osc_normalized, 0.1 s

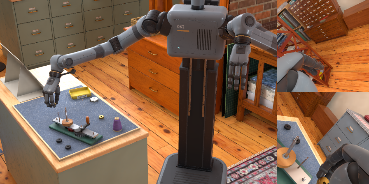R 387 -685 132, 0 0 -100, 99 -14 0, 17, tips 15 30 123, 25 61 124, 6 66 125, -14 43 57. L 565 218 442, 0 1 -100, -100 1 0, 96, tips 17 13 122, 29 -106 123, 6 -107 125, -18 -107 121. Base. Camera 1977 252 1094, -85 -26 -45, -27 96 -3

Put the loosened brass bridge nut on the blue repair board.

[-0.087, -0.053, -0.095, 0.001, 0.003, -0.177, 0.96, 0.000, 0.000, 0.000, 0.000, 0.000, 0.000, 0.000, 0.000, 0.000, 0.000, 0.000, 0.000, 0.000, 0.000, 0.000, 0.000, 0.000, 0.000, -1.00, 0.000, 0.000, 0.000, 0.000, 0.000, 0.000, 0.000, 0.000, 0.000, 0.000, 0.000, 0.000, 0.000, 0.000, 0.000]
